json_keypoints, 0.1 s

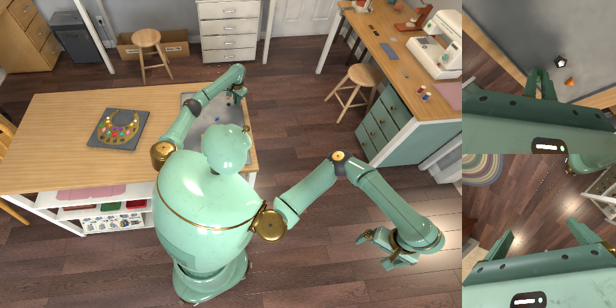R 258 -565 193, 0 0 -100, 0 100 0, 110. L 701 266 25, 3 -1 -100, 15 99 0, 11. Base. Camera -139 -261 1009, 45 30 -84, 56 -83 0
{"right": {"points": [258.4, -565.4, 313.1, 258.0, -630.4, 193.1, 258.0, -500.4, 193.1]}, "left": {"points": [697.6, 266.3, 145.2, 702.9, 280.7, 25.2, 698.4, 250.3, 25.3]}, "base": [0.0, 0.0, 0.000]}

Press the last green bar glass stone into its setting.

{"right": {"points": [258.0, -565.3, 313.2, 257.7, -630.3, 193.2, 257.6, -500.3, 193.2]}, "left": {"points": [696.3, 267.6, 159.4, 700.9, 276.7, 39.5, 698.0, 256.9, 39.5]}, "base": [0.1, -0.1, 0.000]}
